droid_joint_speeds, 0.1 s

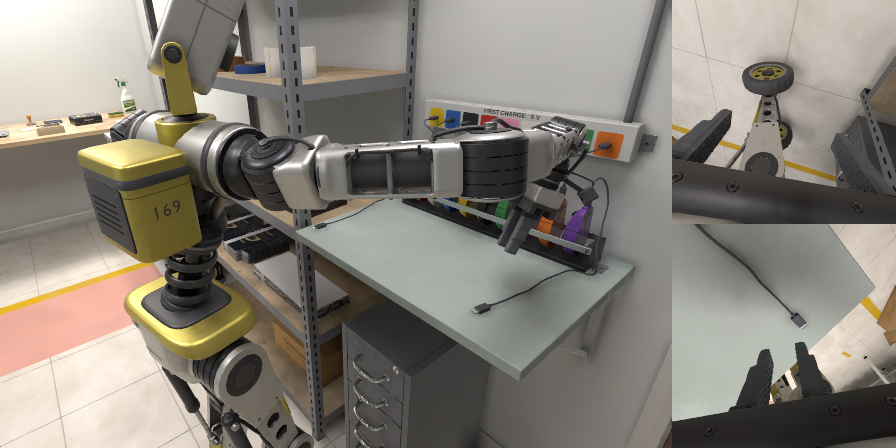R joints 113 72 -119 74 110 -104 -127, 375 -479 1040, -32 19 -93, -76 -63 14, 26. L joints 23 41 -108 46 -43 27 -133, 145 336 523, -23 -31 -92, 96 -24 -16, 110. Torso joints 467. Base. Camera -333 -665 1408, 68 59 -43, 64 -77 -3

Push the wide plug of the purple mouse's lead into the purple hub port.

[-0.63, -0.06, -0.07, -0.16, 0.20, -0.04, -1.54, 0.76, 0.00, 0.00, 0.00, -0.01, 0.00, 0.00, 0.00, 0.00, 0.000, 0.000, 0.000, 0.00]
